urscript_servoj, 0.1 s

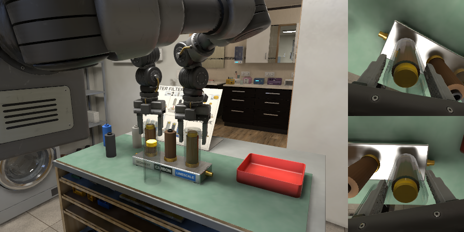R joints 99 9 -112 90 -70 9 -35, 536 -87 139, 0 0 -100, 43 -90 0, 68. L joints 107 8 -124 101 -56 11 27, 501 91 139, 0 0 -100, 43 -90 0, 68. Torso joints 803. Base. Camera -55 -561 402, 71 67 -23, 69 -73 -1
servoj([1.7338, 0.1621, -1.9496, 1.5704, -1.2170, 0.1640, -0.6091]) # right
rq_move(98) # right
servoj([1.8734, 0.1322, -2.1647, 1.7678, -0.9785, 0.1902, 0.4769]) # left
rq_move(98) # left
set_torso([0.803])
set_base([0.000, 0.000, 0.0000])

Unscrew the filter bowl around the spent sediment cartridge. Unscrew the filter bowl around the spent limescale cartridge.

servoj([1.7199, 0.1672, -1.9281, 1.5648, -1.2361, 0.1514, -0.1131]) # right
servoj([1.9065, 0.1108, -2.2213, 1.7784, -0.9133, 0.2072, 0.0038]) # left
set_base([0.000, 0.000, 0.0001])
